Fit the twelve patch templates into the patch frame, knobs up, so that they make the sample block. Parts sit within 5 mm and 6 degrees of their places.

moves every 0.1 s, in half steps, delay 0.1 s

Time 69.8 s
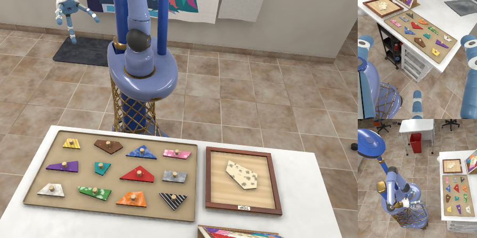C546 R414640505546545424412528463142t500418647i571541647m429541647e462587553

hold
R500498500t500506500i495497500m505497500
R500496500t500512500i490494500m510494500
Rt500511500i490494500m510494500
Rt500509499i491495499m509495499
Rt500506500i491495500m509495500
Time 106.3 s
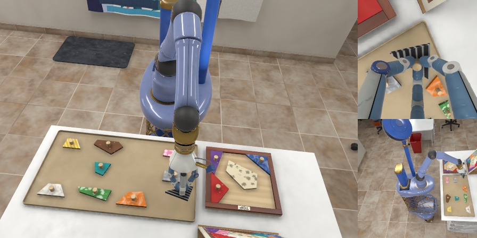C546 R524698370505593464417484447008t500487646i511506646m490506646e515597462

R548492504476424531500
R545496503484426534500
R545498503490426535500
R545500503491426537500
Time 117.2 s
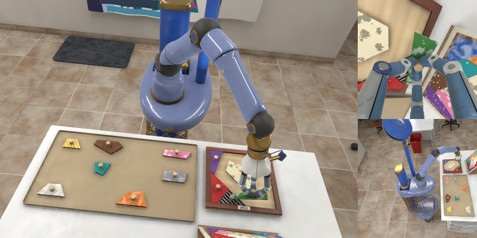C546 R583699371512597479481481404008t500490645i511506646m489506646e534611449

R538526498527498515500
R515528499514498508500
R504530498
R497518499500500500500
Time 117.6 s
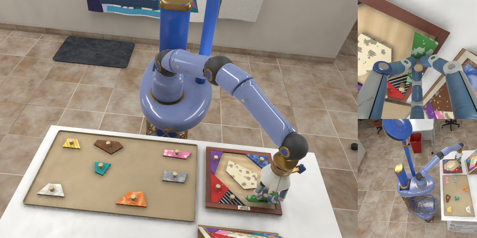C546 R592704371500600499484499401008t500490645i511506646m488506646e545632438

hold
hold
Rt500510495i484493490m516492490
hold
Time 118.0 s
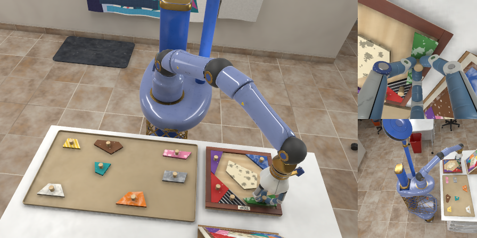C546 R592708371500600500484500401008t500490645i511506646m488506646e545633437

hold
R500500500
R500504500497502499500
R500506500
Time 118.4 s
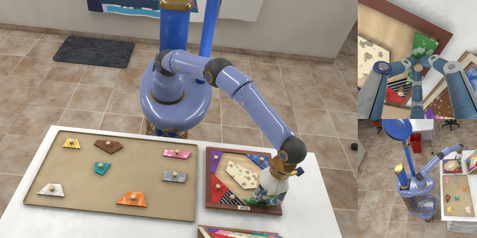C546 R592708371500600500484500401008t500490646i511506646m488506646e545633437

R500506500
R500510500
R501510497
R501508497
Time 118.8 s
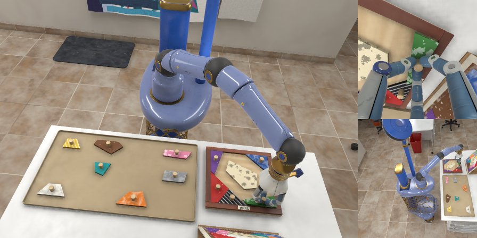C546 R592709371500600499483499401008t500490646i511506646m489506646e545633438

R503506496
R503506496
R501506497
R500506500
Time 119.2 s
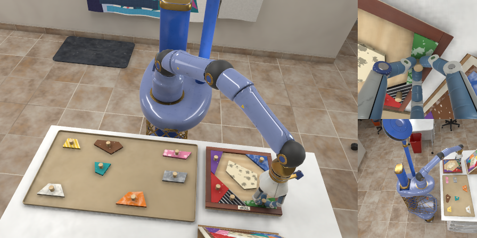C546 R592711370500600499483499401008t500490646i511506646m488506646e546634437

R500504500
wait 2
R500500500t500505498i492496496m508496496
R500498500t500499500i499500500m501500500
Ri501500500m499500500
R500496500t500498500i501501500m499501500
Ri501501499m499501499
